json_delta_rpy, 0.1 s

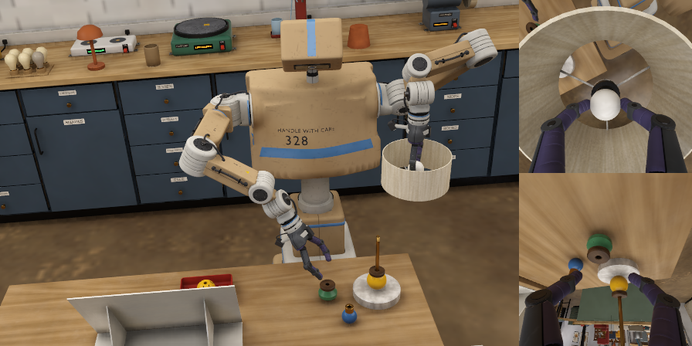R 420 -23 108, 23 52 -82, -91 41 0, 69, tips 0 -43 146, 0 43 146. L 265 275 332, 0 -1 -100, -91 42 0, 40, tips 0 29 146, 0 -28 147. Base. Camera 1934 -184 1328, -86 0 -51, 4 100 -7

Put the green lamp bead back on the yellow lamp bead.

{"right": {"position": {"x": 0.8, "y": -7.7, "z": -8.7}, "grip": 0.54}, "left": {"grip": 0.20}}
